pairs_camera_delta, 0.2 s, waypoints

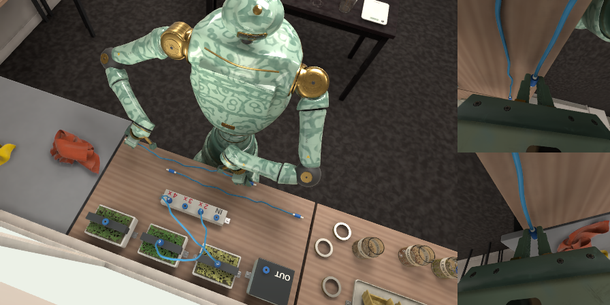R -448 -54 1302, -51 24 82, -35 82 -46, 14. L 91 131 1259, 38 55 74, 30 -83 47, 14. Base. Camera 1226, 7 -43 -90

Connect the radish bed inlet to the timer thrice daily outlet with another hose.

R: position x=+6 y=-8 z=-40 rotation rx=-5.9 ry=+5.1 rz=+1.3 grip=-14 | L: position x=-6 y=-16 z=-34 rotation rx=-1.0 ry=-7.5 rz=-0.2 grip=-14 | base forward=+0 left=+0 turn_left=+0.0
